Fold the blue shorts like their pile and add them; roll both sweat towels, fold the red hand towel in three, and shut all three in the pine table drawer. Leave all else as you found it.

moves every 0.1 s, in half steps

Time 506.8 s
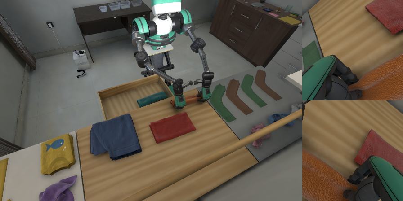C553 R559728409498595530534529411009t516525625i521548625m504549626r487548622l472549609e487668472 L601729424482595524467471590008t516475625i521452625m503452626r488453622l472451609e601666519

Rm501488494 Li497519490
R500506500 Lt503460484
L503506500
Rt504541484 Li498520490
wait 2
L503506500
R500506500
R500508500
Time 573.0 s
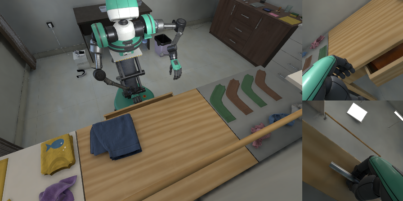C553 R481758430538539416516408464000t513546621i522548623m504550622r488547620l473553608e394709475 L550709472495599490460507591056t515489624i521418626m504418625r488418622l472415609e570655580

R513498473498500501500
R511500472
R513500473
R511500474499502498500
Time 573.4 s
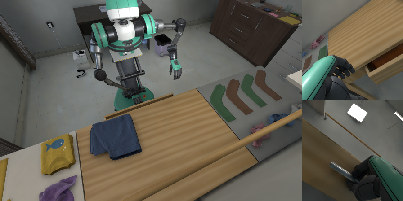C553 R482758427538538416516408465000t513546621i522548623m504550622r488547620l473553608e395709474 L550709472495599490460507591056t515489624i521418626m504418625r488418622l472415609e570655580

R511500474
R511500474
R513500473498500501500
R513500473
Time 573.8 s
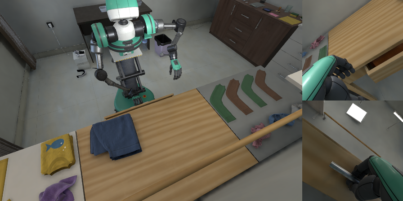C553 R483758425538537415515407466000t513546621i522548622m504550622r488547620l473553608e397709475 L550709472495599490460507591056t515489624i521418626m504418625r488418622l472415609e570655580

R511502474
R511502474499500498500
R511502474
R513502473
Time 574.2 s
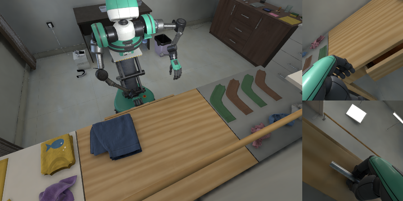C553 R484758423538536415514407467000t513546621i522548622m504550622r488547620l473553608e399709475 L550709472495599490460507591056t515489624i521418626m504418625r488418622l472415609e570655580

R513502473498500501500
R511502474m500496499
R511502474
R511502474499500498500
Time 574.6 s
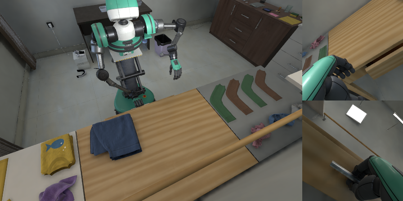C553 R485758421538535415515406468000t513546621i522548622m504550622r488547620l473553608e401709474 L550709472495599490460507591056t515489624i521418626m504418625r488418622l472415609e570655580

R513502473
R513502473
R511502474
R511502474500502500500
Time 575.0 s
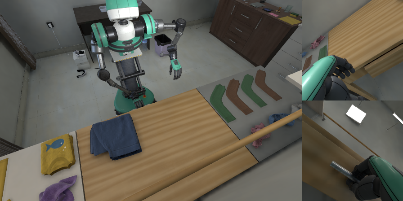C553 R486758418539534414514406469000t513546621i522548622m504550622r488547620l473553608e403709475 L550709472495599490460507591056t515489624i521418626m504418625r488418622l472415609e570655580

R511502474
R511502474500500500500i498490495
R511502474
R511502474
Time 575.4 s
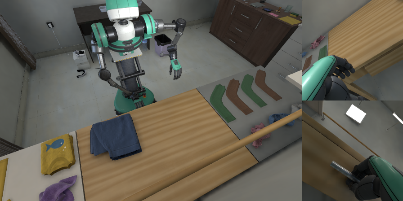C553 R487758416538533414513406469000t513547621i523547622m504550622r488547620l473553608e405708475 L550709472495599490460507591056t515489624i521418626m504418625r488418622l472415609e570655580

R511502474
R511502474
R511502474
R511502477
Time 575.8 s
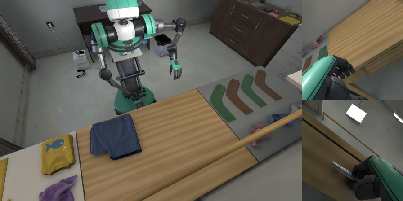C553 R488758414538533414513406469000t514548621i523547622m504550622r488547620l473553608e407708475 L550709472495599490460507591056t515489624i521418626m504418625r488418622l472415609e570655580

R511502477
R509502478
R509502478
R511502477
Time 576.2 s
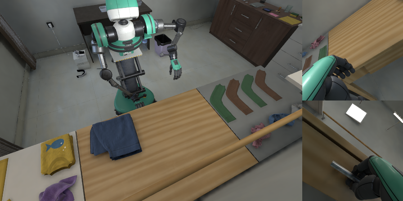C553 R489758412538533414513406470000t514548621i523547622m504550622r488547620l473553608e408708475 L550709472495599490460507591056t515489624i521418626m504418625r488418622l472415609e570655580

R511502477
R511502477
R509502478
R509502478
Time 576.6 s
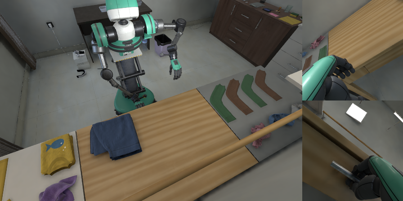C553 R490758410538533414513406470000t514548621i523547622m504550622r488547620l473553608e409708475 L550709472495599490460507591056t515489624i521418626m504418625r488418622l472415609e570655580

R509502481
R509502481
R509502481
R509502481
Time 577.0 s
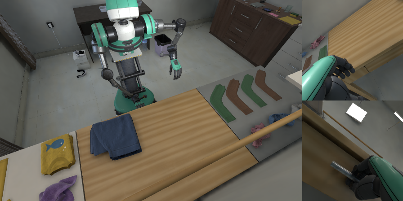C553 R490758409538533414513406470000t514548621i523547622m504550622r488547620l473553608e410708475 L550709472495599490460507591056t515489624i521418626m504418625r488418622l472415609e570655580

R509502481
R509502481
R509502481
R509502478
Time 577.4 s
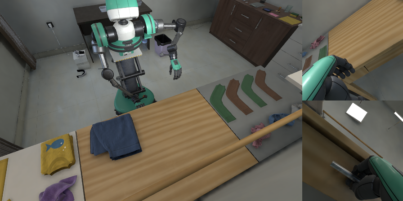C553 R490758409538533414513406470000t514548621i523547622m504550622r488547620l473553608e411708475 L550709472495599490460507591056t515489624i521418626m504418625r488418622l472415609e570655580

R511502477
R511502474
R513502473
R513502471
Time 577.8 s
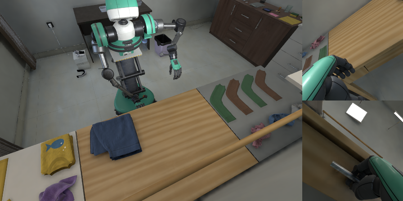C553 R491758409538533414513406470000t514548621i523547622m504549622r488547620l473553608e412708475 L549709473495599490460507591056t515489624i521418626m504418625r488418622l472415609e570655580

R502504496
hold
hold
hold
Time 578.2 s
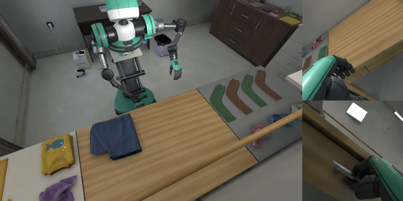C553 R491759409538533414513406469000t514549620i523547622m504550622r488547620l473553608e411708475 L550709472495599490459507591056t515489624i521418626m504418625r488418622l472415609e570655580

hold
hold
R502498493
R501496494t504517491i497493497m501499500r500503501l499503501
